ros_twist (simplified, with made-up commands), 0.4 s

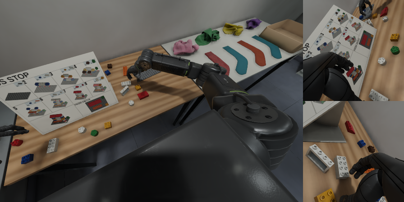R 564 -130 69, 0 -1 -100, 82 57 0, 43, tips 13 11 105, 20 67 106, 5 67 106, -8 34 55, -18 32 50. L 359 373 191, 0 -1 -100, -76 64 0, 81, tips 13 10 103, 18 -89 104, 3 -90 105, -11 -90 102, -24 -88 86. Base. Camera 113 -29 560, 45 -23 -86, -45 -90 0

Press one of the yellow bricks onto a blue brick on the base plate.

right_twist: {linear: {x: -0.143, y: 0.176, z: 0.005}, angular: {x: 0.01, y: 0.01, z: 0.57}}
right_gripper: {position: 0.043}
right_thumb: {thumb_x: 0.000, thumb_y: 0.000, thumb_z: 0.000}
right_index: {index_x: 0.000, index_y: 0.000, index_z: 0.000}
right_middle: {middle_x: 0.000, middle_y: 0.000, middle_z: 0.000}
right_ring: {ring_x: 0.000, ring_y: 0.000, ring_z: 0.000}
right_little: {little_x: 0.000, little_y: 0.000, little_z: 0.000}
left_twist: {linear: {x: 0.000, y: 0.000, z: 0.000}, angular: {x: 0.00, y: 0.00, z: 0.00}}
left_gripper: {position: 0.081}
left_thumb: {thumb_x: 0.000, thumb_y: 0.000, thumb_z: 0.000}
left_index: {index_x: 0.000, index_y: 0.000, index_z: 0.000}
left_middle: {middle_x: 0.000, middle_y: 0.000, middle_z: 0.000}
left_ring: {ring_x: 0.000, ring_y: 0.000, ring_z: 0.000}
left_little: {little_x: 0.000, little_y: 0.000, little_z: 0.000}
cmd_vel: {linear: {x: 0.000, y: 0.000}, angular: {z: 0.000}}
